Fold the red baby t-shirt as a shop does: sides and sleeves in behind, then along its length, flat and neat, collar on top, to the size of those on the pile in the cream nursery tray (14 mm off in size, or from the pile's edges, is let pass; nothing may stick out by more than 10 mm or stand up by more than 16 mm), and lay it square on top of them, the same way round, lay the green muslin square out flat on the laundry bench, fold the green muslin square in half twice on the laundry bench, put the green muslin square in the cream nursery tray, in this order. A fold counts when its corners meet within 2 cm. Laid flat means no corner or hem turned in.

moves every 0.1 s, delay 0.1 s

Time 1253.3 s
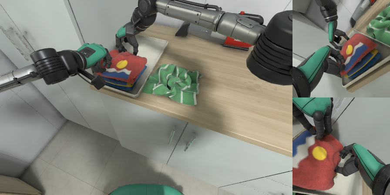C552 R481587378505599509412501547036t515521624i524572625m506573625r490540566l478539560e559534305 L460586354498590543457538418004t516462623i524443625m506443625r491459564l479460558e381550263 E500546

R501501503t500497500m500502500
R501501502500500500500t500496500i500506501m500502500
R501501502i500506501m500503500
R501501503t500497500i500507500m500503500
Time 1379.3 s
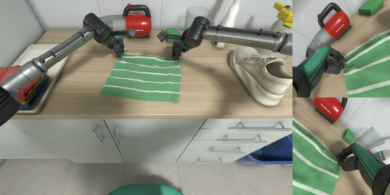C552 R533599385500600508500492600000t517546621i523557625m506555624r490543556l478542551e591535295 L467599390501600508491508401000t516457622i524445625m506446624r490457556l478458551e415559292 E500546

R501495501497500500500 L500495500497500500500i498508497m499506497
R500495500496500500500 L500495499497500500500
R500495500496500500500 L500495500497500501500
R500494501496500500500 L500494500497500501500
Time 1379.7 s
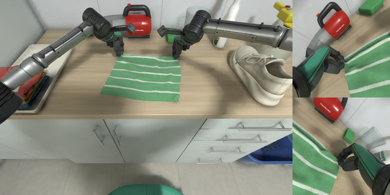C552 R533597385500600503500497600000t517546621i523557625m506555624r490543556l478542551e590534296 L467597390501600503491503400000t515456622i524444625m505446624r490457556l478458551e417558294 E500546

R500493500499500500500 L500493499499500500500
R500492498502501500500 L500492498502500500500
R500492496503501500500 L500492496503500500500
R499492495 L500492495503500499500
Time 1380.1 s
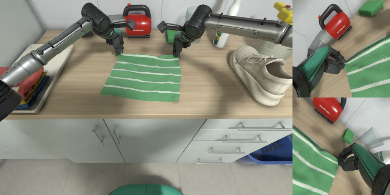C553 R533594385500600502501498600000t517546621i523557625m506555624r490543556l478542551e590533296 L467594389500600503491503400000t515456622i524444625m505446624r490457556l478458551e417557294 E500546

R499492495502500500500 L500492495502500499500
R499492496502501500500e504494498 L499493495502500500500
R500494496502501500500e504494498 L500494496502500500500
R500495496 L500495496
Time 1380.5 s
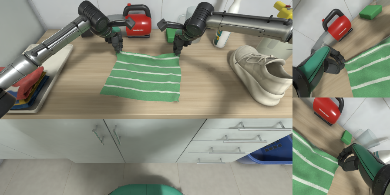C553 R533590383500600506501494600000t517546621i523557625m506555624r490543556l478542551e592531294 L467591387501600507491507401000t515456622i524445625m505446624r490457556l478458551e414557293 E500546

R500497497 L500496498501500500500
R500498499 L500498499
hold
hold
hold
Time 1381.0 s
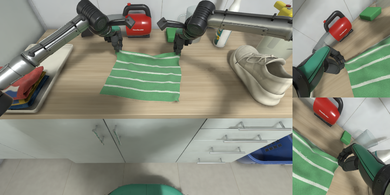C553 R533589382500600506502494600000t517546621i523557625m506555624r490543556l478542551e593530294 L467589387501600508491508401000t515456622i524445625m505446624r490457556l478458551e413557292 E500546

R500497498501500500500 L500498498
R499494496502500500500 L500495496501501500500
R499493495502500500500 L499493495502501500500
R499493494502501500500 L499493495502500500500
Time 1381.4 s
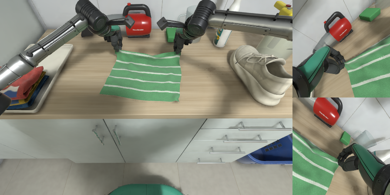C553 R533588381500600508502492600000t517546621i523557625m506555624r490543556l478542551e593530293 L467588386501600509490509401000t515456622i524445625m505446624r490457556l478458551e412557292 E500546

R499492494502501500500 L499494495502500499500
R499492493502500500500 L499494494502501499500
R499492492502500500500 L499493493502501500500
R499492492502500500500 L499492493502501500500
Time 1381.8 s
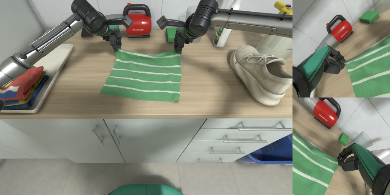C553 R532584378500599511502489599000t517546621i523557625m506555624r490543556l478542551e596529292 L467585383502599512490512401000t515456622i524445625m505446624r490457556l478458551e409557290 E500546

R499492491502500500500 L499493492503501500500
R499492490503501500500 L498493492503501500500e490497494
R498492490503501500500 L498494491503501500500
R498493489503500500500 L499494490503501499500
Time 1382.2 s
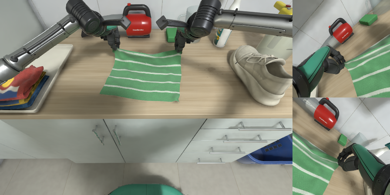C553 R532581374500599515503485599000t517546622i523557625m506555624r490543556l478542551e598528290 L466582380502599517488517402000t515456622i524445625m505446624r490457556l478458551e405557288 E500546

R499494488503500500500 L499495490503501499500
R499493488504501500500 L498495489503501499500
R498494487504501499500 L498496488504500499500
R498494485504501499500e504496496 L498496488504500500500
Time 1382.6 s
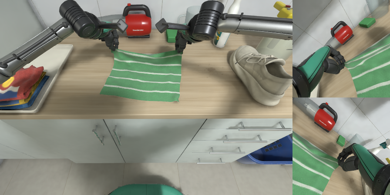C553 R531578370500598521504479598000t517546622i523557625m506555624r490543556l478542551e601527288 L465580376503598522488522403000t515456622i524445625m505446624r490457556l478458551e401557284 E500546

R498494484504501500500 L498496487504501500500
R499495484504501500500 L498496486504501499500
R498497484504501500500 L498498486504501499500
R498498484504502500500 L498499486504501499500
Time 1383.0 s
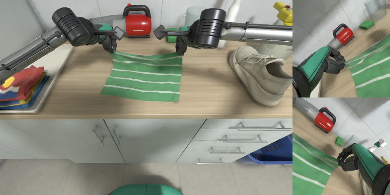C552 R530576363501596527505473596000t517546622i523557625m506555624r490543556l478542551e604527286 L465579371504596528487528405000t515456622i524445625m505446624r490457556l478458551e396558280 E500546

R498501483504502499500 L498501486504500499500
R497503482505501499500 L497502485505500500500
R497506482505501500500 L498504484505501500500
R497508481505501500500e503503498 L498506484505501499500
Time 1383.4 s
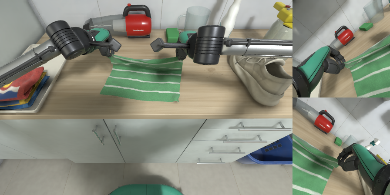C552 R530577356503594535507465594000t517546622i523557625m506555624r490543556l478542551e606528284 L464579365505594535487535407000t515456622i524445625m505446624r490457556l478458551e392559274 E500546

R498510482505501499500 L498508485505501499500
R498511483505501499500 L498509485505501499500
R497512484504501500500 L498510486504500499500e491499486
R497511484504501500500 L498510487504500499500
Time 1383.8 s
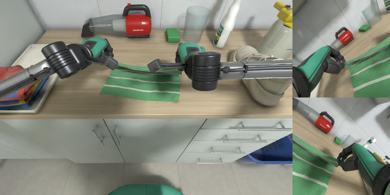C553 R529581348504591542508458590000t517546622i523557625m506555624r490543556l478542551e606530283 L463583358507590542486543411000t515456622i524445625m505446624r490457556l478458551e387560267 E500546

R498510486504501499500 L498508489504501499500
R498510488503501499500 L499508490503501499500
R498509490502501500500 L499507491502500500500
R499508490502500500500 L499508492502500500500
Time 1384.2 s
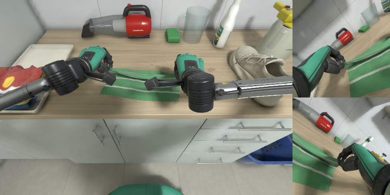C552 R528586343505589546509453588000t517546622i523557625m506555624r490543556l478542551e605534284 L462587354508588547486548413000t515456622i524445625m505446624r490457556l478458551e384560262 E500546

R499508490502500500500 L499507493
R499508491 L499507493501500500500
R498508492502500499500e496502504 L499507493502501500500
R498508493 L499507494502501499500
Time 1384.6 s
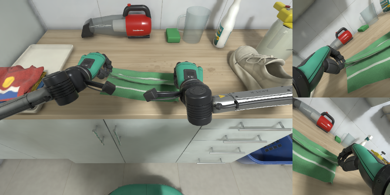C552 R527589339505587549510451587000t517546622i523557625m506555624r490543556l478542551e605537284 L462590351508587549486550414000t515456622i524445625m505446624r490457556l478458551e383561259 E500546

R499506494501501500500 L499506495502500499500
R499506495502501500500 L500506496
R500506495 L500506496501500500500
R500506496501500500500 L500505496501500500500
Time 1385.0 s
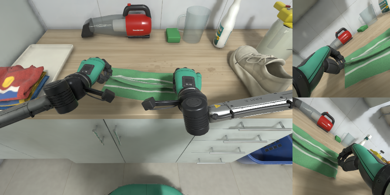C552 R527592337506586551510448585000t517546622i523557625m506555624r490543556l478542551e603538286 L462593349509585551486552416000t515456622i524445625m505446624r490457556l478458551e382561256 E500546

R499505496501500500500 L500504497502500500500
R499504497 L499504498
R500503498 L499503499
hold
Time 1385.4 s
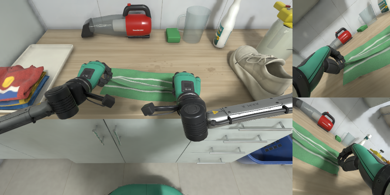C552 R526594335506585552510448585000t517546622i523557625m506555624r490543556l478542551e603540286 L461595347509584553486554417000t515456622i524445625m505446624r490457556l478458551e382562255 E500546

hold
hold
R500498501 L500499501
R500497501 L500498502
R500497502 L500497502
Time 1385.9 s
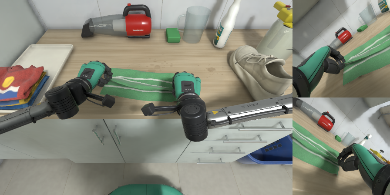C552 R527594335506585552510448585000t517546622i523557625m506555624r490543556l478542551e603540286 L461595348509585553486553417000t515456622i524445625m505446624r490457556l478458551e382562255 E500546

R500497502501500500500 L500497502
R500498502 L500497502
R500498502 L500498502
hold
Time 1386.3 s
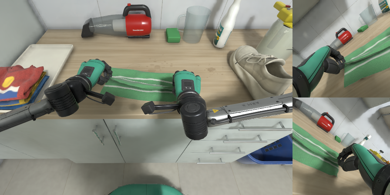C552 R526593336506585553510447584000t517546622i523557625m506555624r490543556l478542551e603540286 L461593349509584553486554417000t515456622i524445625m505446624r490457556l478458551e382562255 E500546

R500499501 L500499501
R500500501 L500500502
R500501501
R500502501 L501502501
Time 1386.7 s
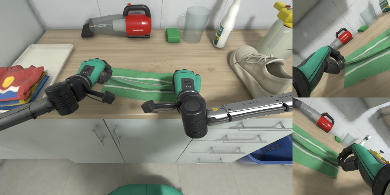C552 R526593337506585553510447584000t517546622i523557625m506555624r490543556l478542551e603540286 L461594350509585553486553417000t515456622i524445625m505446624r490457556l478458551e382562256 E500546

R500503501 L500503501
R501504501 L500504501
R501504501 L500504500
R500503500 L500503500
